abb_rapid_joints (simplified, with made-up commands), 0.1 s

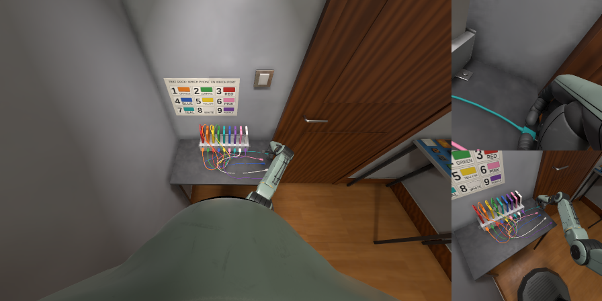R joints 32 26 63 21 -55 -22, 686 -280 777, 7 12 -99, 97 -25 4, 5, tips 23 39 128, 24 74 130, 8 53 89, -13 48 80. Torso joints 674. Base. Camera 102 1 1644, 58 1 -82, 2 -100 0
MoveAbsJ [32.4,25.9,63.1,21.2,-54.6,-22.1], v10, fine, tool0;
g_MoveTo 4.9;
Set_thumb [22.6,39.3,127.8];
Set_index [24.2,74.0,130.4];
Set_middle [7.8,52.6,89.4];
Set_ring [-13.2,48.3,79.6];
Set_torso [674.3];
Set_base [0.0,0.0,0.0];

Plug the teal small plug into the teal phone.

MoveAbsJ [32.4,25.9,62.6,21.4,-54.1,-22.3], v20, fine, tool0;
g_MoveTo 3.8;
Set_thumb [22.9,39.5,128.3];
Set_index [24.2,72.0,130.4];
Set_middle [8.2,52.7,89.2];
Set_ring [-13.2,48.2,79.1];
